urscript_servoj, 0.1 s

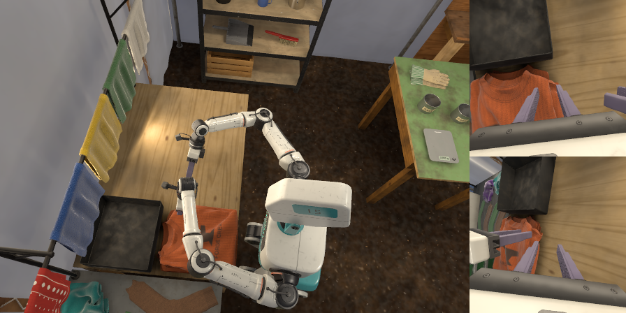R joints 84 55 -75 89 113 -75 -152, 524 -188 934, 9 59 -80, 11 -81 -58, 49. L joints 101 -3 -97 67 -87 88 76, 524 -47 901, 17 7 -98, 13 -99 -5, 46. Torso joints 281. Base. Camera 267 355 2304, 4 -45 -89, -98 -20 6
servoj([1.4673, 0.9654, -1.3073, 1.5619, 1.9787, -1.3149, -2.6571]) # right
rq_move(158) # right
servoj([1.7673, -0.0464, -1.6945, 1.1689, -1.5233, 1.5320, 1.3313]) # left
rq_move(163) # left
set_torso([0.281])
set_base([0.000, 0.000, 0.0000])

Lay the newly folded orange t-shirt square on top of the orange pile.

servoj([1.7535, -0.0474, -1.7014, 1.1652, -1.5258, 1.5272, 1.3372]) # left
set_base([0.000, 0.000, 0.0001])
